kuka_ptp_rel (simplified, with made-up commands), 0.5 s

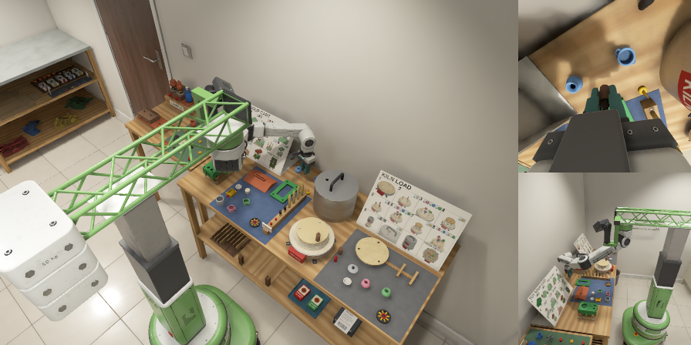R joints -41 69 98 75 -71 -77 -23, 847 -21 877, 0 0 -100, -26 -96 0, 19. Torso joints 527. Base. Camera -354 -835 2305, 51 49 -71, 67 -74 -4

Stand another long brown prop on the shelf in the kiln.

PTP_REL {A1 -5.10, A2 5.93, A3 -1.66, A4 21.28, A5 -2.82, A6 -8.18, A7 -10.55}
GRIP(10.9)
